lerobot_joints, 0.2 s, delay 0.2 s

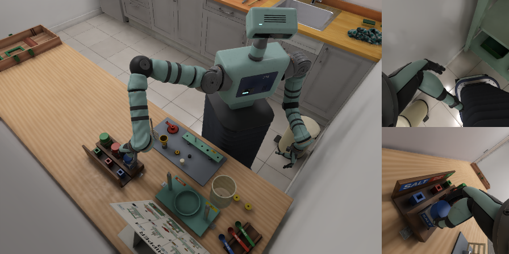R joints 37 120 -72 107 -125 89 -68, 207 -652 975, -1 0 -100, -65 -76 0, 40, tips 13 13 105, 18 65 105, 4 65 105. L joints 2 15 -17 112 63 -123 99, 308 154 755, -48 -43 -77, -70 -35 63, 81, tips 13 10 103, 18 -89 104, 3 -90 105. Torso joints 284. Base. Camera 813 -553 1896, -60 19 -78, 28 96 2
{"right_j1.pos": 37.4, "right_j2.pos": 119.9, "right_j3.pos": -72.4, "right_j4.pos": 106.7, "right_j5.pos": -125.0, "right_j6.pos": 89.4, "right_j7.pos": -67.8, "right_grip.pos": 49, "right_thumb_x.pos": 12.5, "right_thumb_y.pos": 12.7, "right_thumb_z.pos": 104.7, "right_index_x.pos": 17.9, "right_index_y.pos": 65.2, "right_index_z.pos": 105.4, "right_middle_x.pos": 3.8, "right_middle_y.pos": 65.0, "right_middle_z.pos": 105.2, "left_j1.pos": 2.4, "left_j2.pos": 15.0, "left_j3.pos": -17.2, "left_j4.pos": 111.6, "left_j5.pos": 63.0, "left_j6.pos": -123.0, "left_j7.pos": 99.3, "left_grip.pos": 100, "left_thumb_x.pos": 12.7, "left_thumb_y.pos": 10.3, "left_thumb_z.pos": 103.3, "left_index_x.pos": 17.8, "left_index_y.pos": -89.0, "left_index_z.pos": 104.3, "left_middle_x.pos": 3.4, "left_middle_y.pos": -89.5, "left_middle_z.pos": 105.3, "t1.pos": 284.2, "forward.pos": 0.0, "left.pos": 0.0, "turn_left.pos": 0.0}

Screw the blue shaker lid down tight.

{"right_j1.pos": 37.2, "right_j2.pos": 115.6, "right_j3.pos": -69.9, "right_j4.pos": 99.2, "right_j5.pos": -121.8, "right_j6.pos": 100.6, "right_j7.pos": -63.6, "right_grip.pos": 26, "right_thumb_x.pos": 15.6, "right_thumb_y.pos": 44.5, "right_thumb_z.pos": 95.4, "right_index_x.pos": 16.8, "right_index_y.pos": 43.6, "right_index_z.pos": 99.8, "right_middle_x.pos": 3.7, "right_middle_y.pos": 55.0, "right_middle_z.pos": 102.7, "left_j1.pos": 2.4, "left_j2.pos": 15.0, "left_j3.pos": -17.3, "left_j4.pos": 111.5, "left_j5.pos": 62.9, "left_j6.pos": -123.0, "left_j7.pos": 99.4, "left_grip.pos": 100, "left_thumb_x.pos": 12.7, "left_thumb_y.pos": 10.2, "left_thumb_z.pos": 103.3, "left_index_x.pos": 17.8, "left_index_y.pos": -89.0, "left_index_z.pos": 104.3, "left_middle_x.pos": 3.4, "left_middle_y.pos": -89.4, "left_middle_z.pos": 105.3, "t1.pos": 284.1, "forward.pos": -0.1, "left.pos": 0.0, "turn_left.pos": 0.0}
